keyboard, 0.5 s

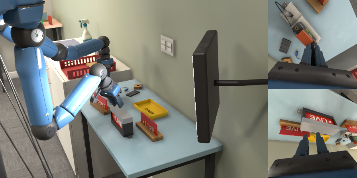R -109 650 1399, 30 87 40, -81 0 59, 25. L -205 701 1898, 0 100 0, -89 0 46, 13. Base. Camera 824, -2 38 92, 100 5 0

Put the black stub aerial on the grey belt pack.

L> e58 x13
